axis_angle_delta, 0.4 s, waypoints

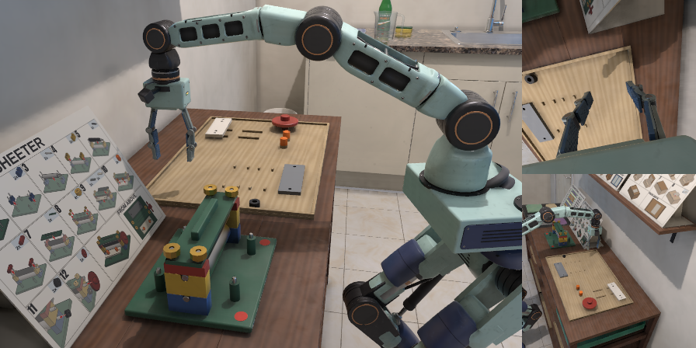R 672 -191 110, 0 0 -100, 97 -24 0, 76. Base. Camera 552 863 548, -9 -90 -44, -100 10 -1

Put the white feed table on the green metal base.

position: -0.9 -4.3 -1.7; rotation: -0.44 0.04 0.89 1.1
